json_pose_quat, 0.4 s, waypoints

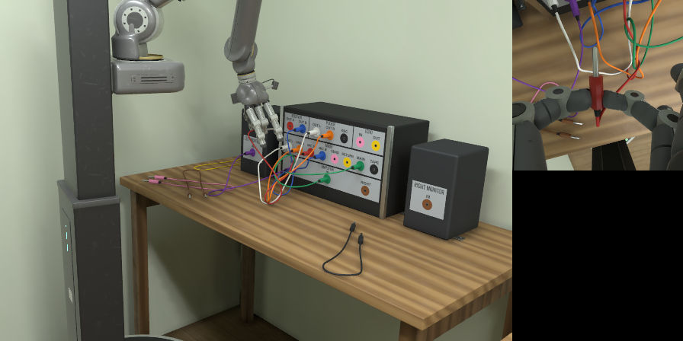R 474 58 224, 26 -4 -97, -11 -99 1, 7, tips 0 -17 156, 30 95 176, 0 13 159, -30 94 176. Camera -419 -1528 599, 47 84 -27, 88 -48 3
{"arm": {"position": [0.474, 0.058, 0.224], "rotation": [0.012, 0.990, -0.053, 0.130], "gripper": 0.007, "thumb": [0.000, -0.017, 0.156], "index": [0.030, 0.095, 0.176], "middle": [0.000, 0.013, 0.159], "ring": [-0.030, 0.094, 0.176]}}

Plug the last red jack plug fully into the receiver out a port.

{"arm": {"position": [0.546, 0.095, 0.235], "rotation": [-0.010, 0.979, 0.052, 0.197], "gripper": 0.000, "thumb": [0.000, 0.000, 0.146], "middle": [0.000, -0.016, 0.139]}}
